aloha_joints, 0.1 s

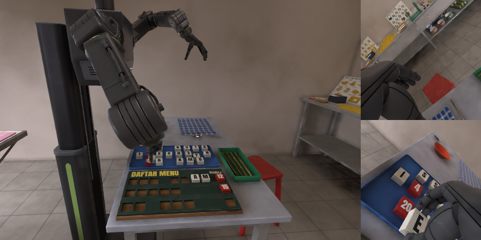R joints 39 51 -104 124 29 -33 1, 208 -65 63, 0 1 -100, 3 100 1, 31, tips 13 16 104, 20 60 105, 5 60 105, -8 34 49, -18 34 44. L joints 147 60 -127 135 83 -69 73, 429 202 470, 0 0 -100, -100 0 0, 81, tips 13 10 103, 18 -89 104, 3 -90 105, -11 -90 102, -24 -88 86. Torso joints 831. Base. Camera 241 -796 482, 11 94 -32, 99 -11 3
[2.569, 1.046, -2.221, 2.349, 1.455, -1.207, 1.268, 1.00, 0.013, 0.010, 0.103, 0.018, -0.089, 0.104, 0.003, -0.090, 0.105, -0.011, -0.090, 0.102, -0.024, -0.088, 0.086, 0.676, 0.890, -1.812, 2.171, 0.500, -0.573, 0.021, 0.39, 0.013, 0.016, 0.104, 0.020, 0.060, 0.105, 0.005, 0.060, 0.105, -0.008, 0.034, 0.049, -0.018, 0.034, 0.044, 0.831, 0.000, 0.000, 0.000]

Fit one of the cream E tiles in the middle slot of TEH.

[2.569, 1.046, -2.221, 2.349, 1.455, -1.207, 1.267, 1.00, 0.013, 0.010, 0.103, 0.018, -0.089, 0.104, 0.003, -0.090, 0.105, -0.011, -0.090, 0.102, -0.024, -0.088, 0.086, 0.870, 1.058, -1.968, 2.143, 0.759, -0.383, -0.215, 0.21, 0.014, 0.031, 0.101, 0.019, 0.053, 0.104, 0.005, 0.052, 0.102, -0.008, 0.034, 0.048, -0.018, 0.034, 0.044, 0.831, 0.000, 0.000, 0.000]
